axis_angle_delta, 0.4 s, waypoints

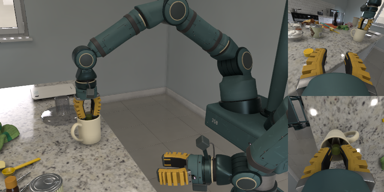R 667 -212 105, 0 0 -100, 100 7 0, 21. L 554 134 75, 76 -63 -14, -64 -77 0, 46. Camera 851 638 500, -40 -84 -36, -91 42 1

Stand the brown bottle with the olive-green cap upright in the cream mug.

right position: 0.0 0.0 1.4; rotation: 0.50 0.85 -0.14 0.2; gripper: 4.9
left position: 0.0 0.0 0.0; rotation: 0.63 -0.15 -0.76 0.3; gripper: 4.5
